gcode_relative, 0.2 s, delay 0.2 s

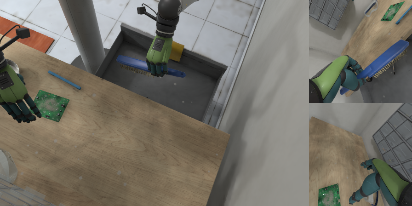R 588 -80 1125, 0 0 -100, 91 41 0, 96, tips 15 -12 123, 21 106 124, 4 106 125, -13 107 122, -28 104 102. L 458 329 1026, 15 20 -97, -81 58 -1, 16, tips 15 -31 124, 19 -62 126, 4 -61 124, -12 -60 121, -27 -58 109. Camera 905 225 1872, -34 8 -93, 10 99 5

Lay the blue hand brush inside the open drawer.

T2 G91 G1 X-23.7 Y21.5 Z-30.6 A0.2 B0.0 C-0.9 S0.4
